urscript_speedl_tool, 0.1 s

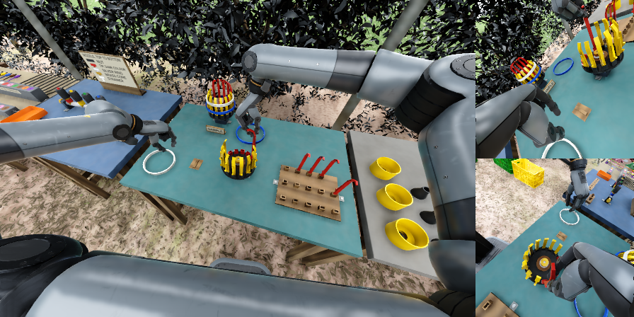R 55 392 422, 37 89 -28, -90 42 14, 0, tips 16 37 123, 24 53 125, 6 44 64, -14 42 56. L -278 466 421, 0 100 -1, -64 0 -77, 10, tips 17 -27 124, 25 -65 125, 6 -44 75, -13 -40 66. Base. Camera 619, 0 79 61, 100 0 0

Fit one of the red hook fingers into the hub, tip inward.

speedl(in_tool([-0.001, 0.007, 0.013, 0.00, 0.00, 0.00]), a=5) # right
rq_move(255) # right
set_thumb([0.000, 0.000, 0.000]) # right
set_index([0.000, 0.000, 0.000]) # right
set_middle([0.000, 0.000, 0.000]) # right
set_ring([0.000, 0.000, 0.000]) # right
speedl(in_tool([0.000, 0.000, 0.000, 0.00, 0.00, 0.00]), a=5) # left
rq_move(228) # left
set_thumb([0.000, 0.000, 0.000]) # left
set_index([0.000, 0.000, 0.000]) # left
set_middle([0.000, 0.000, 0.000]) # left
set_ring([0.000, 0.000, 0.000]) # left
set_base([0.000, 0.000, 0.00])
